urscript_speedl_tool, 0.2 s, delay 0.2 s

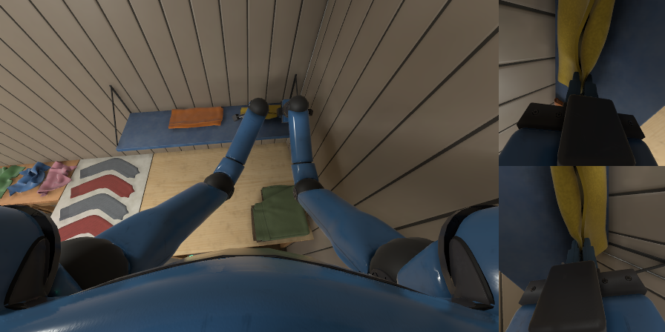R 165 573 666, -7 75 66, -8 -67 74, 9. L 19 573 652, -7 74 66, 8 67 -74, 10. Base. Head 0 58. Camera 968, 0 85 53, 100 0 0

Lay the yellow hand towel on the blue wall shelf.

speedl(in_tool([-0.005, 0.003, -0.003, -0.02, 0.00, 0.00]), a=5) # right
rq_move(173) # right
speedl(in_tool([-0.001, 0.001, -0.004, 0.01, 0.03, 0.03]), a=5) # left
rq_move(173) # left
set_base([0.000, 0.000, 0.00])
set_head([0.00, 0.00])
